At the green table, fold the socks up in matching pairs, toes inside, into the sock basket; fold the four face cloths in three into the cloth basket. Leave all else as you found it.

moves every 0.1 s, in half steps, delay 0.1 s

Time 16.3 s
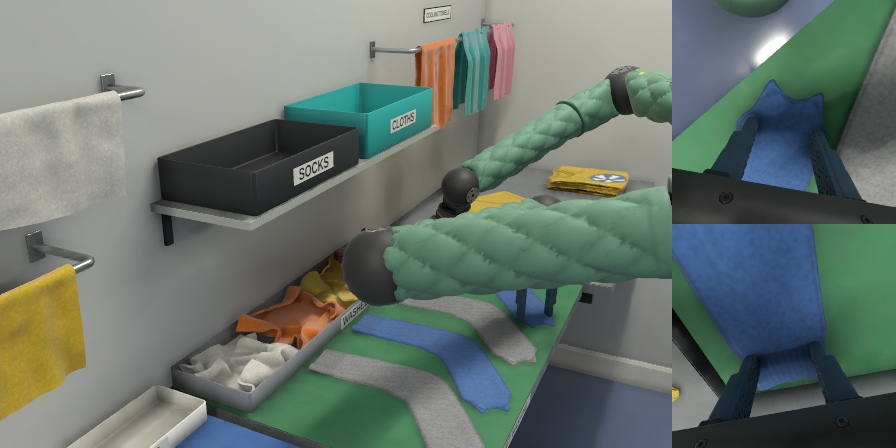C520 R557670633477597512453500412050e679570671 L601671571500600500401500483050e517601479

R502498498500500500497 L500500498500500500497
hold
L500500498500500500497
R500498498502500500497
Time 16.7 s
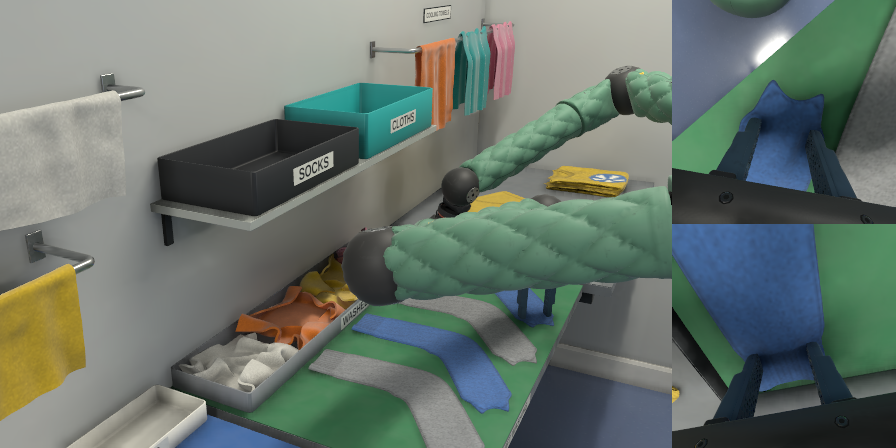C520 R558670633477597512453500412044e679570671 L602671571500600500401500484045e518601479

L502500496500500500497
R500498498500500500497
L502500498500500500497
R502498498500500500497
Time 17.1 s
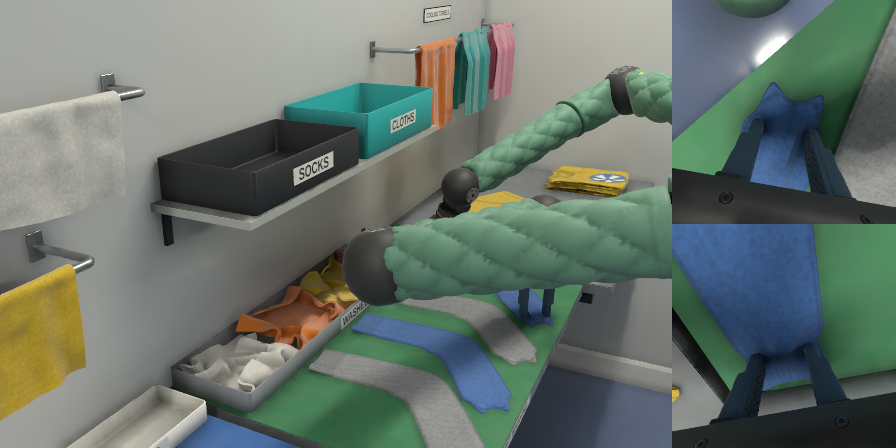C520 R557670633477597512453500412039e678570671 L602671571500600500401500484040e517601479

L500500498500500500497
R500498498500500500497
L500500496500500500497
R500498498500500500497
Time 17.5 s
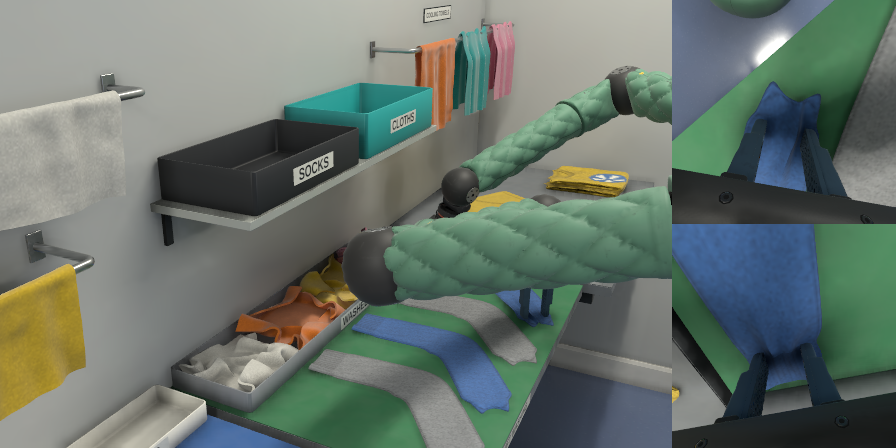C520 R557670633477597512453500412033e678570671 L601671571500600500401500484034e518601479

L502500498500500500497
R502498498502500500497
L502500498500500500497
R500498498500500500497
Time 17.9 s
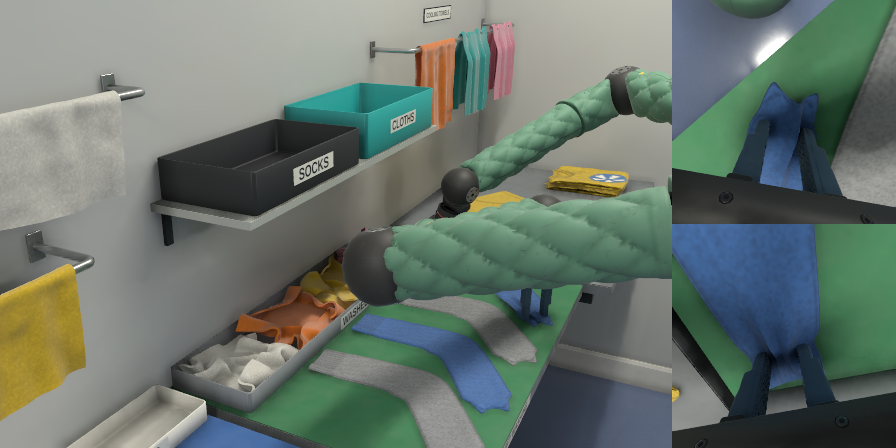C520 R557670633477597512453500412027e678570671 L601671571500600500401500484029e517601479

L502500498500500500497
R502498498500500500497
L500500496500500500497
R500498498500500500497
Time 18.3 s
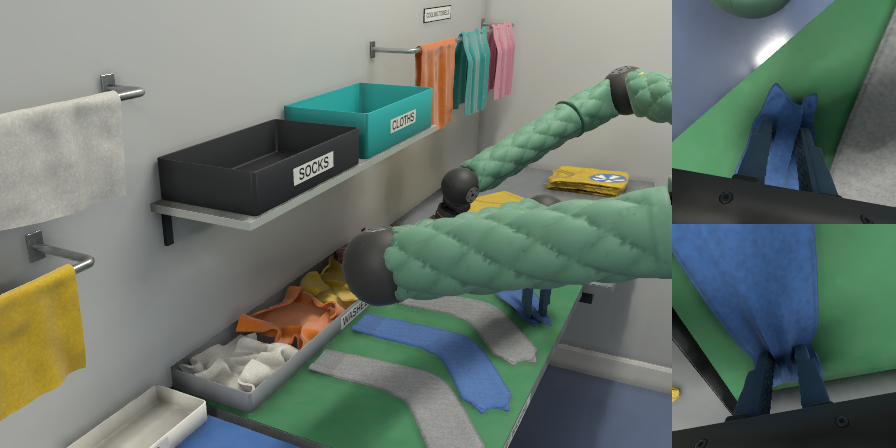C520 R557670633477597512453500412022e678570671 L602671571500600500401500484024e518601479

L500500498500500500497
R500498498500500500497 L502500498
L502500498500500500497
R502498498502500500497
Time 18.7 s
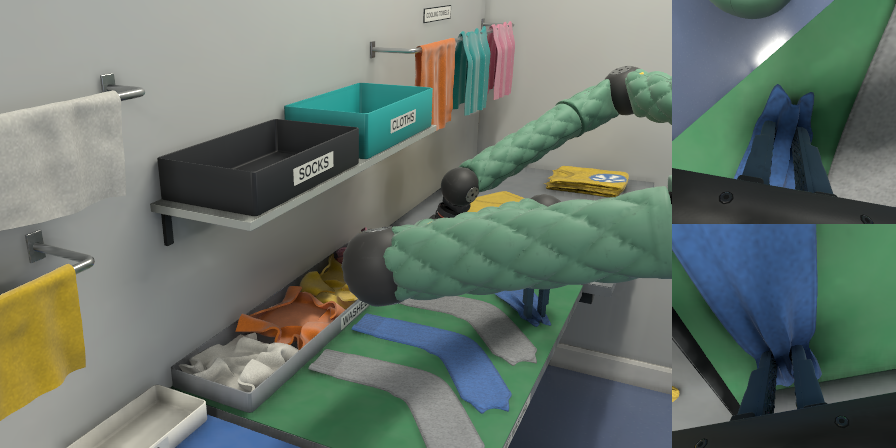C520 R557670633478597512453500412016e678570671 L601671571500600500401500484019e518601479

L500500498502500500497
R500498496500500502497
L502500498500500500497
R502498498500500500497 L502500498
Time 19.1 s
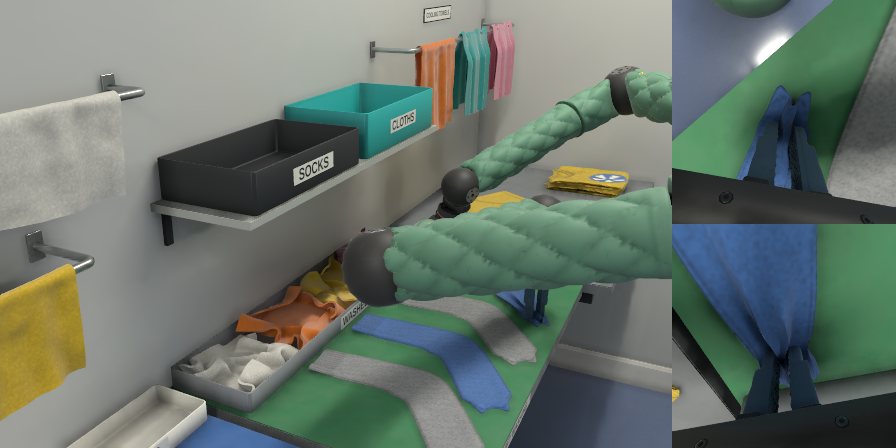C520 R557670633477597513453500412011e678570671 L601671571500600500401500484013e517601479

L502500498500500502497
R500498498500500500497
L500500496500500500497
hold
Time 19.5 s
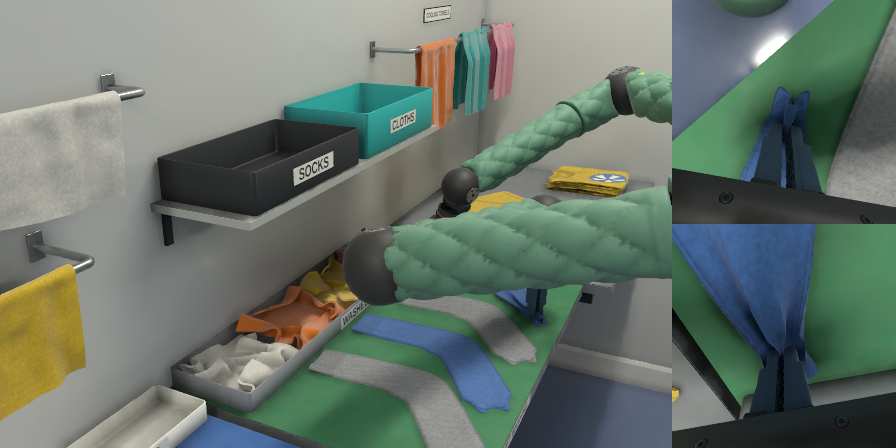C520 R557670633477597512453500412003e679570671 L602671571500600500401500484006e518601479

hold
hold
R502498498500500500508
L502500498500500500508
hold
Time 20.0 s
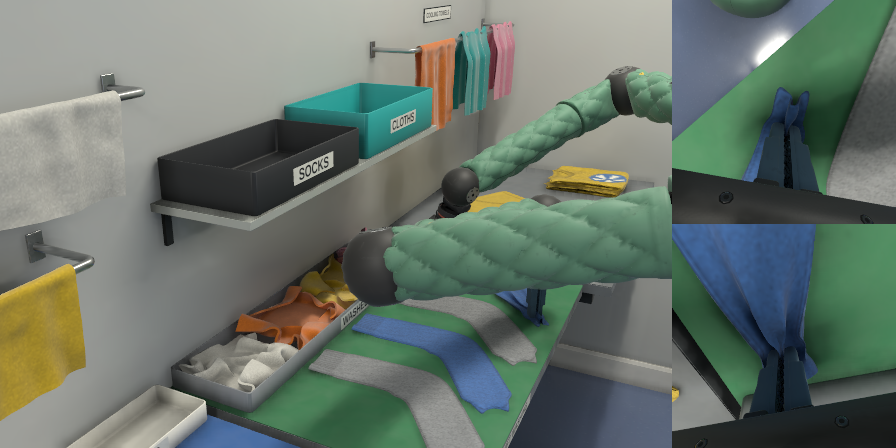C520 R557670633477597512453500412003e679570671 L601671571500600500401500484003e517601479

hold
hold
hold
R500486498502500500504 L500486496500500500504
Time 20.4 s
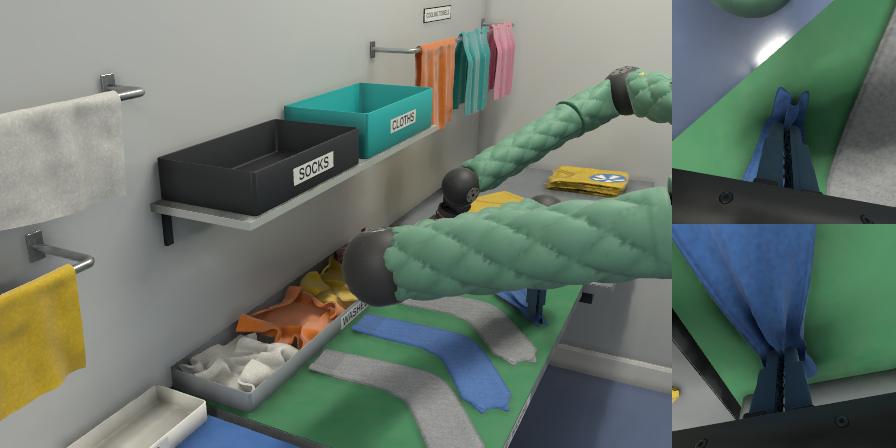C520 R558670633477597512453500412004e679570671 L601671571500600500401500484004e518601479

R500472498 L502472496
R500464498e496486500 L502466498
R502462498e496482500 L502464498
R502462496 L500464496e496478504
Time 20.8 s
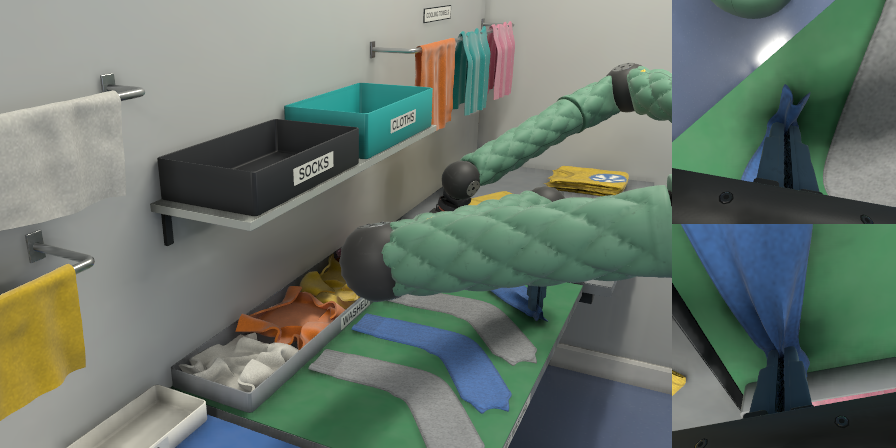C520 R557665633477596513453501412003e679568671 L602666571500600500401500484003e517599479

R500460496 L500460496
R498452494 L500452494
R497446490 L499446492
R497440488 L495440490
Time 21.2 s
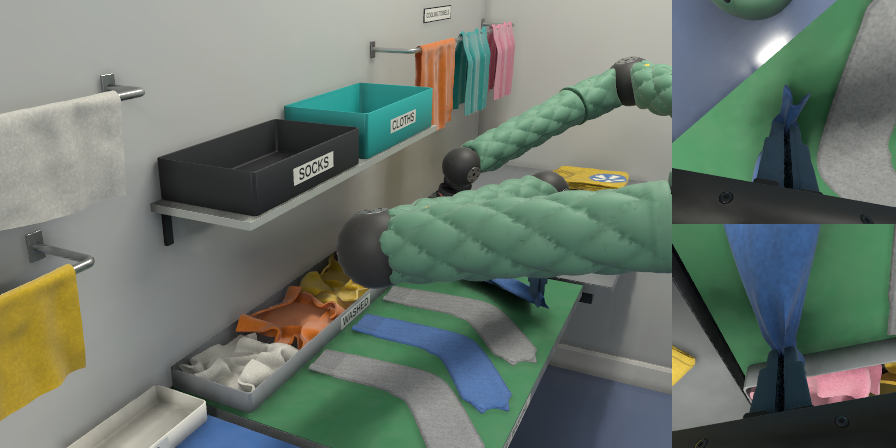C520 R557656633477596513453501412003e681564671 L601657570500600500401500484003e516594479

R495438488 L495440488
R495436490 L495438488
R497442488e492480499 L497442488
R499462492 L497464492
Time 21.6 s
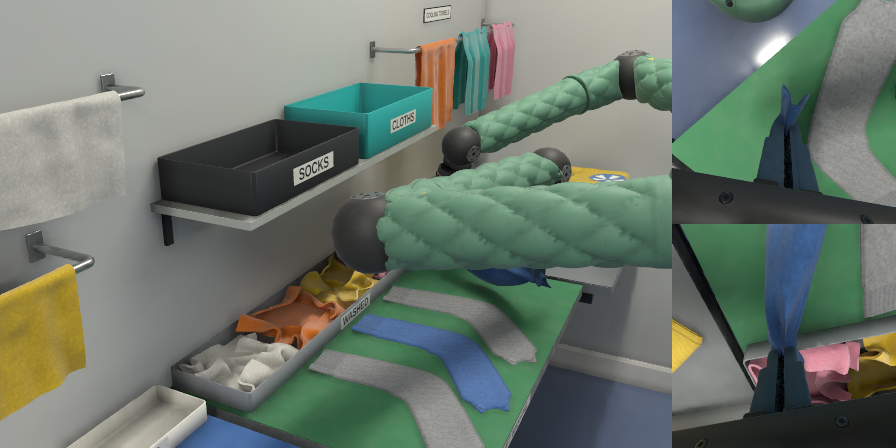C520 R556644631477596513453501412003e682560671 L600645569500600500401500484003e514587478

L500486496
L502498498
hold
hold
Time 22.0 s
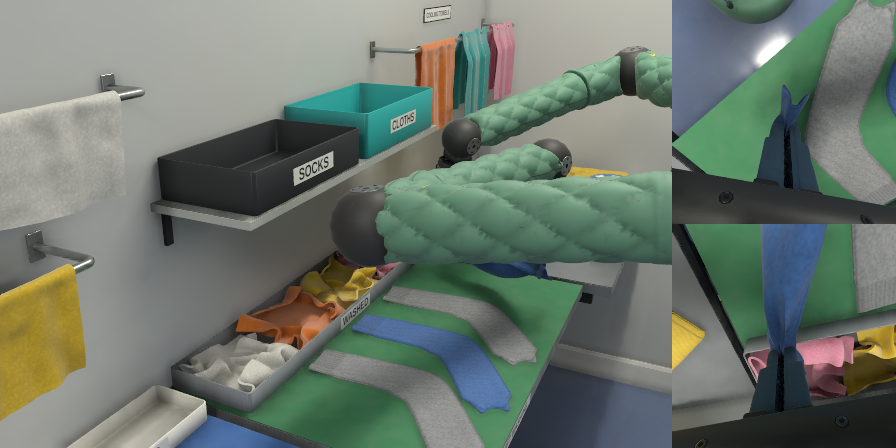C520 R556641630477597513453501412003e682558671 L600642568500600500401500484003e513584477

hold
hold
hold
R493482468 L491484469
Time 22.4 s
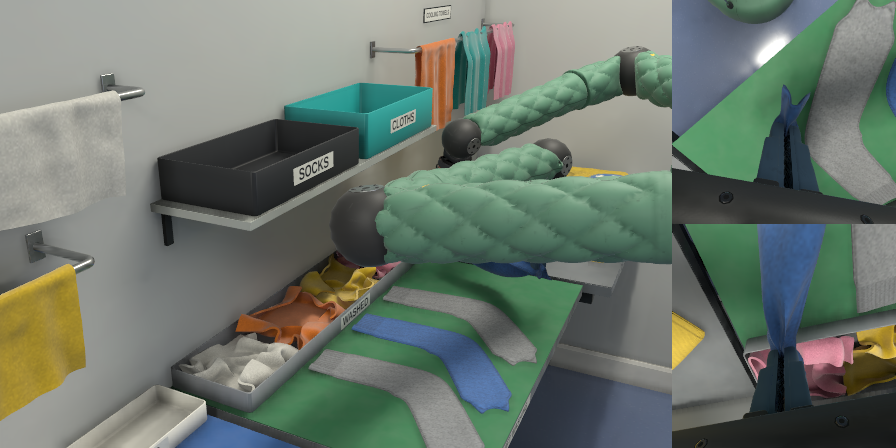C520 R556641630477597513453501412003e682558671 L600642568500600500401500484003e513584477

R487468441 L483470441
R482462423e445486490 L480462423
R482468425e445486488 L482468423
R482478427e443492489 L482480427e480488433
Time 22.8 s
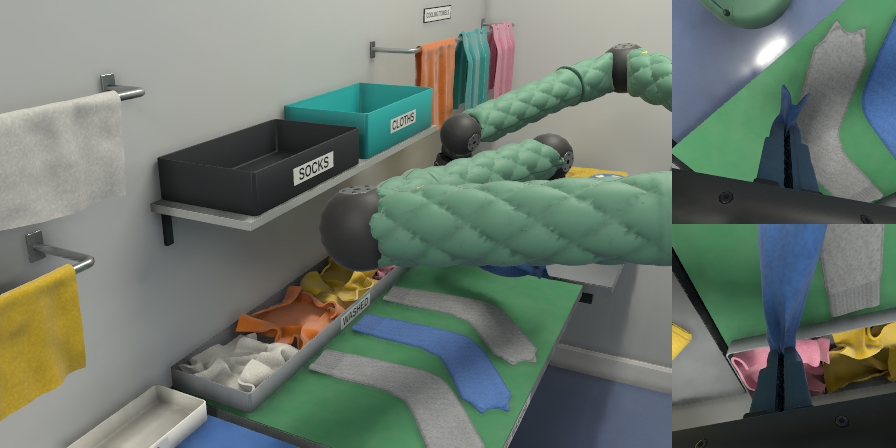C520 R553636619477596513453501412003e675556670 L597636557500600501401500484003e510582468

R482488431e441498487 L482488431e484490433
R482494429e439500485 L482494431e486494427
R482498427e434504483 L482500427
R482500427e434502481 L482500425
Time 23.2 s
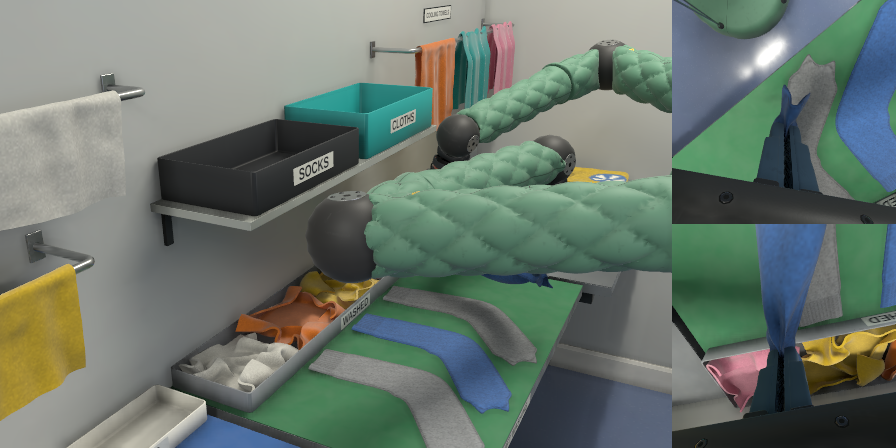C520 R549634605477597513453501412003e665554668 L592635542500600500401500484003e506579454

R482500425 L482500425
R482500427 L482502429
R482498429 L484500431
R485502435e438502475 L485502435
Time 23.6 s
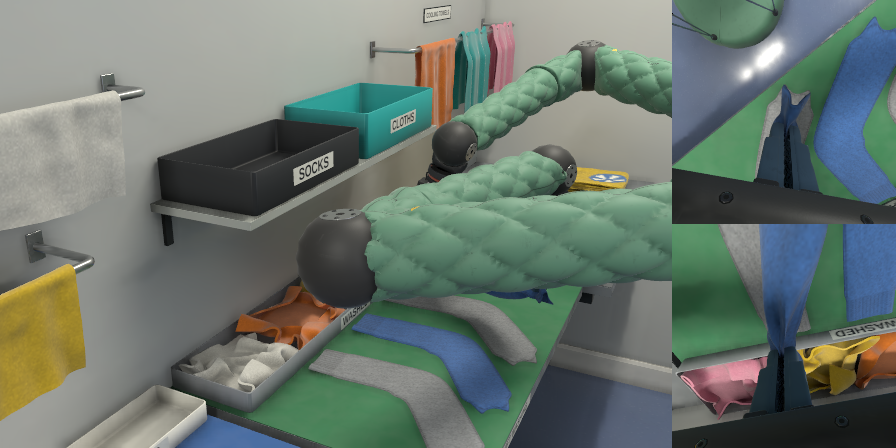C520 R545635590477596513453501412003e652554664 L588635527500600500401500484003e504579437

R485504441 L485504441
R488508455 L488510455
R492514473 L492514473
R493518489498500500500 L495520486
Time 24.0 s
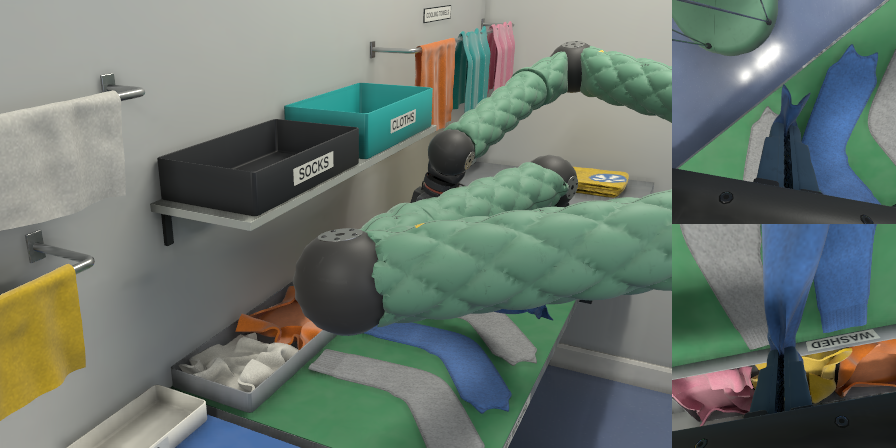C520 R542636579477597513453501412003e641554660 L585637517500600500401500484003e505580422

R494522495 L496522494
R494522495 L494522495
R491522491 L491522493
R487524487 L485524487
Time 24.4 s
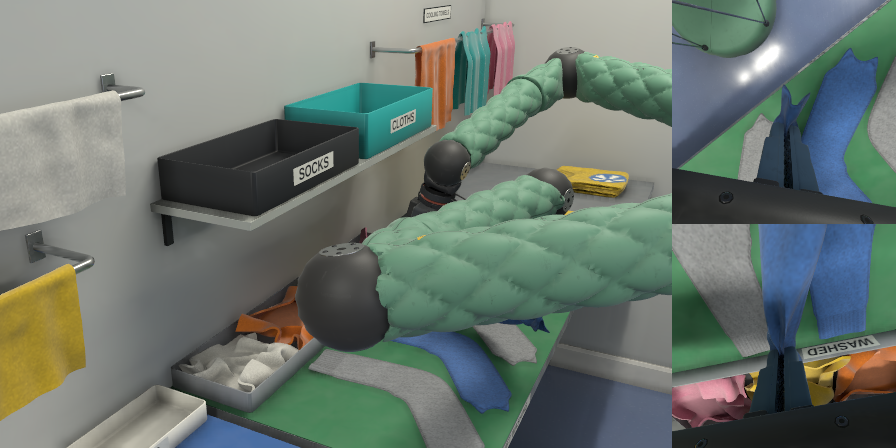C520 R540641578477597512453500412003e638557658 L583642515500600500401500484003e505583418

R481526484 L481526484e507508463
R476528480 L476530480
R474528478 L474530478
R474530478 L474530478
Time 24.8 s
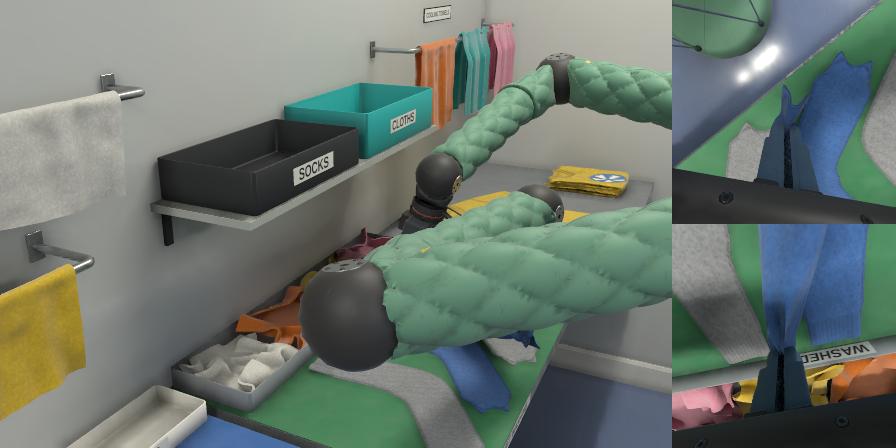C520 R535647574477597512453500412003e633560656 L579648512500600500401500484003e506585411

R474528480e462520479 L474528480
R476526482e462518475 L476528482
R476526480 L476528482
R476530480 L476528480
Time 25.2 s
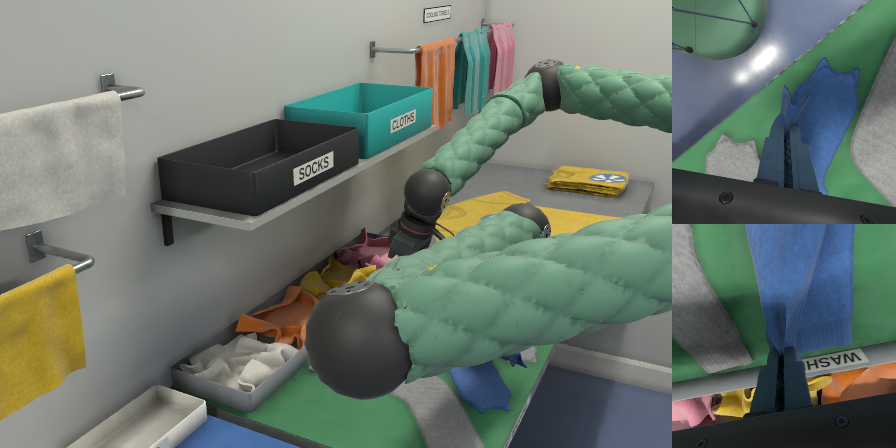C520 R530654570478597512453500412003e625563652 L573655508500600500401500484003e508587402

R474524482 L474522482
R479528484 L479526484
R481526484 L481528484e510502471
R483520485 L483524485
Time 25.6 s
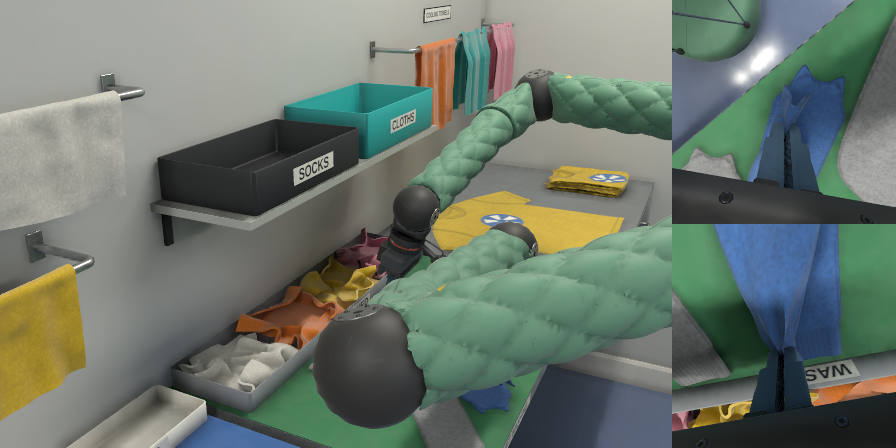C520 R524660566478597512453500412003e619568648 L568661504500600500401500484003e511589394

R485520487 L485520487
R487518489 L489518489
R487516491 L487516491
R489516493 L489516493
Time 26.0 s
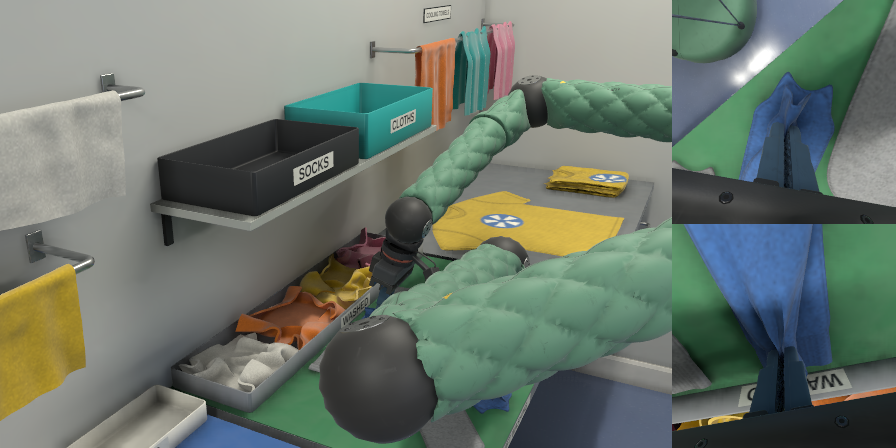C520 R521665563477597512453500412003e615571645 L564666501500600500401500484003e512590389

R491516493 L491514493
R496512494 L496512494
R498512496 L498512498
L500506500
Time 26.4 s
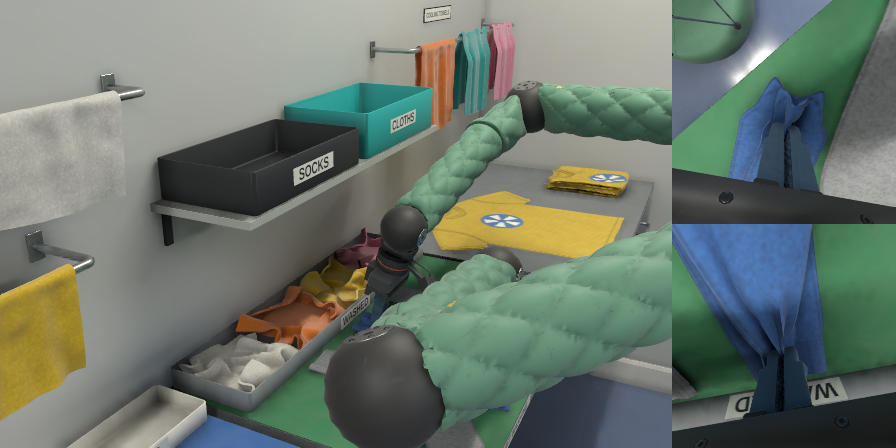C520 R519669562477597512453500412003e613574643 L562669500500600500401500484003e514591386

hold
hold
hold
R502500502500500500540 L502500502500500500540
R502500502500500500540 L502500502500500500540
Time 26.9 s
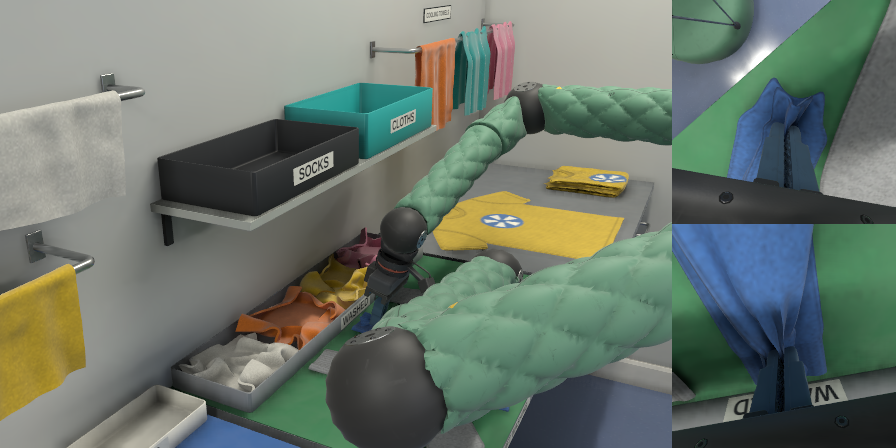C520 R518669562477597512453500412003e612574642 L562670500500600500401500484003e514591386

R502500500500500500540 L502500500500500502540
R502498500500500500528 L502498500500500502530
hold
hold
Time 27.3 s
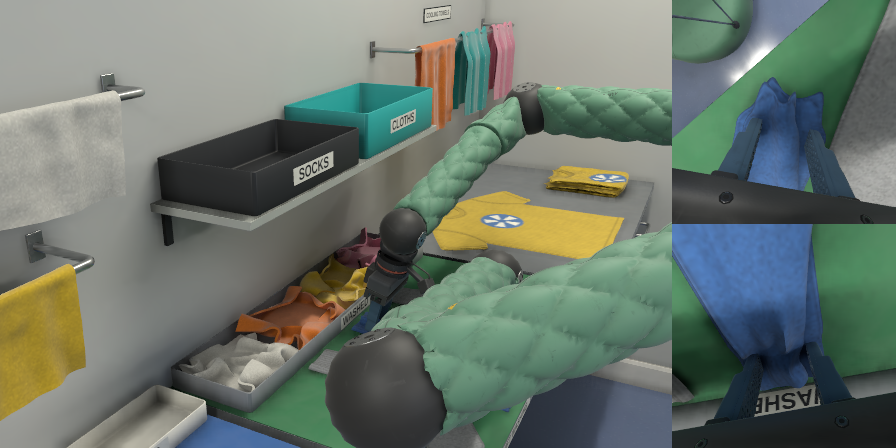C520 R518670562478597513453501412043e612574642 L562670500500600500401500484043e514591386

hold
hold
hold
hold
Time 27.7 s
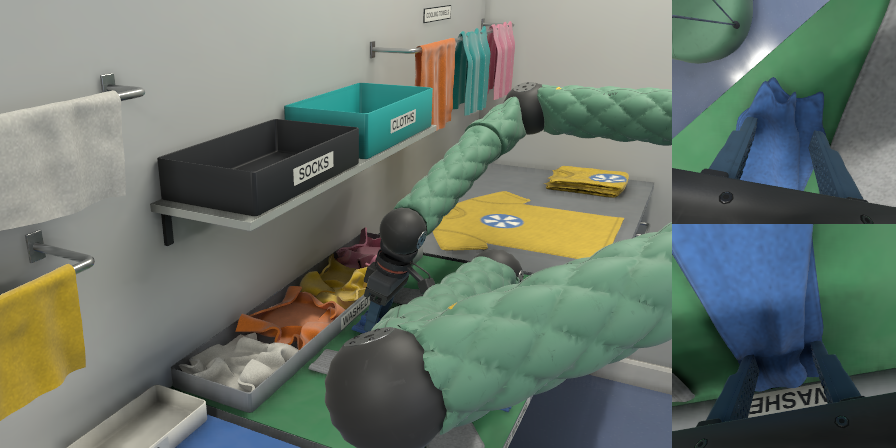C520 R518669562478597513453501412052e612574642 L562670500500600500401500484052e514591386

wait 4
R504498504 L504500504
Re496502496
hold
hold
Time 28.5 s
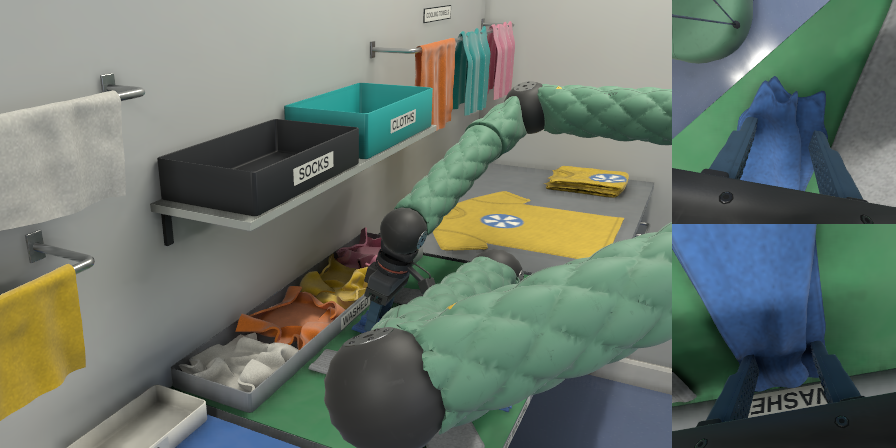C520 R519670562478597513453501412052e613574642 L562670500500600500401500484052e514592387

hold
R504484500 L502488502508500501500
R506470500 L504478502514500503500
R506462498 L504472500518500503500
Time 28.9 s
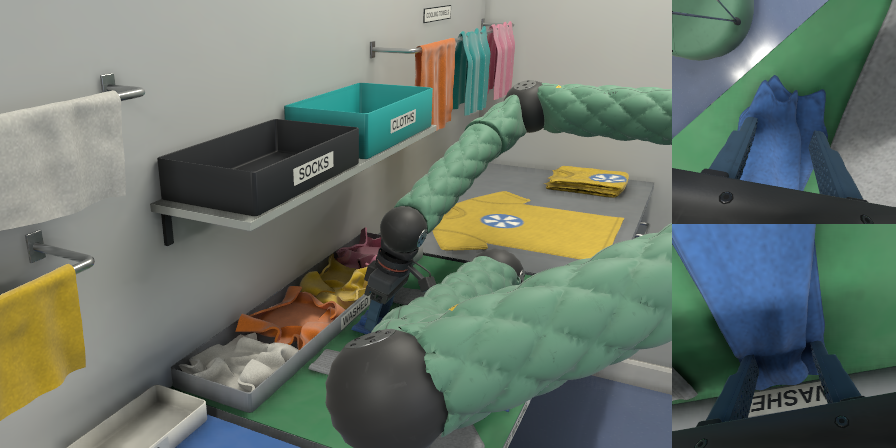C520 R519668562478597513453501412052e613573642 L562669500500600504401500484052e514591385

R506468498 L502474500518500503500
R504480500 L502484500512500503500
R502490502
L502498502
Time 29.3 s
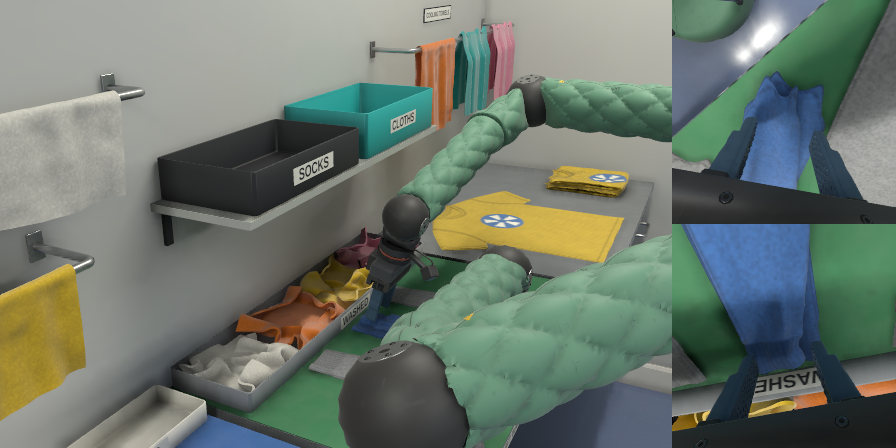C520 R519663562478597513453501412052e614570643 L562665500498599514401500484052e517590378

hold
R506496505500500500538 L502496500502500500526
R525484532e521490516 L504496498514500503500
R545474563498500496500e553484540 L504496498527500506500
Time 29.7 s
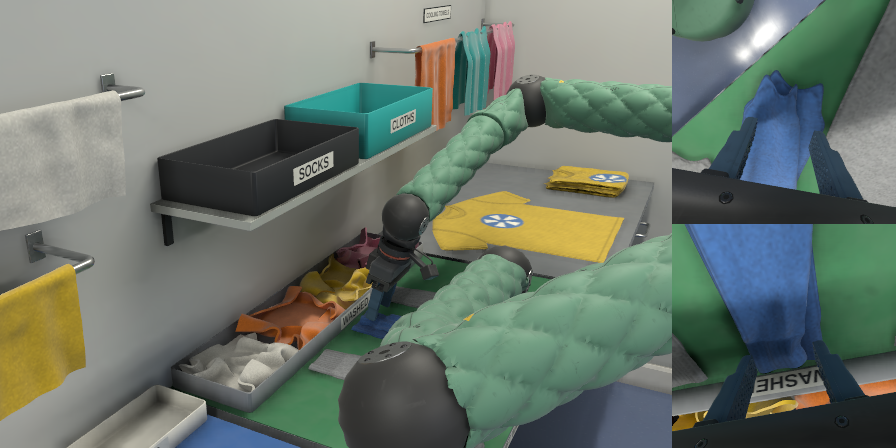C520 R520662563478597512453501412067e614570644 L562665500498599516401500484052e517590377

R559468581496502494500e575484552 L504496498533500505500
R563472585496502494500e578486552 L504494498535500505500
R559470585496502494500e578486546 L500496498535500505500
R553472578498500494500e571488538 L498498500522500504500e524500456
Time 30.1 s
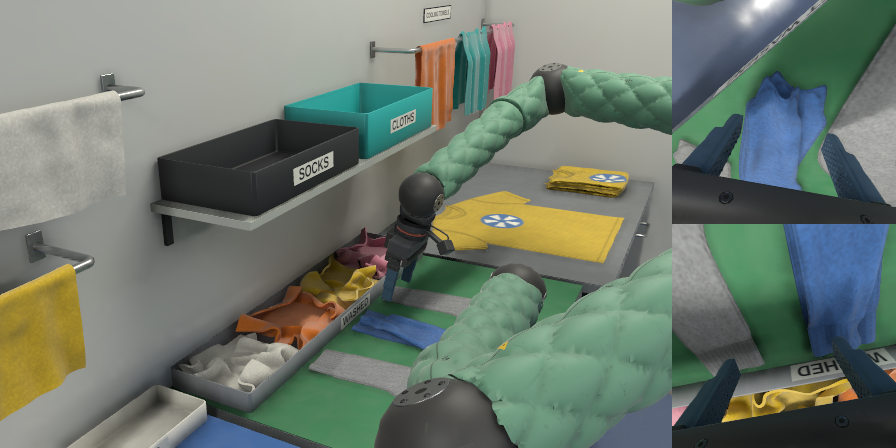C520 R531657579481598510453500412090e629566654 L562664499494592538401500484078e524591364

R534482547498500494500
R512492519
R502500502 L502500500
hold
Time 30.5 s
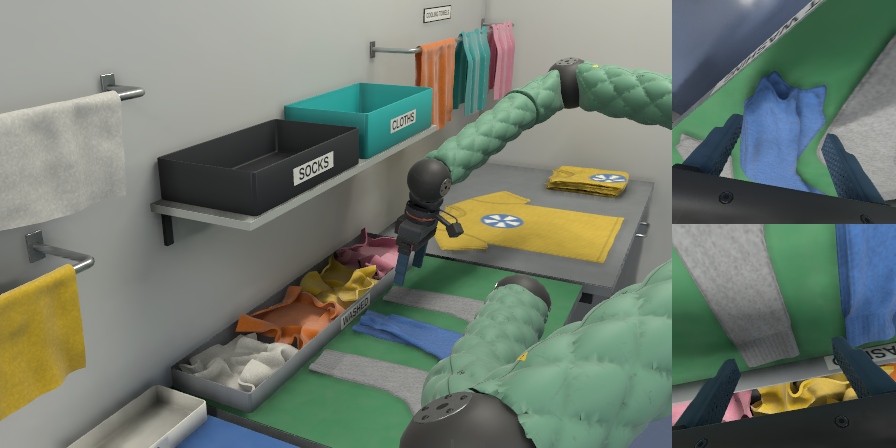C520 R537654588484598509453500412090e639563659 L562665500493590544401500484078e528591358

hold
hold
hold
hold
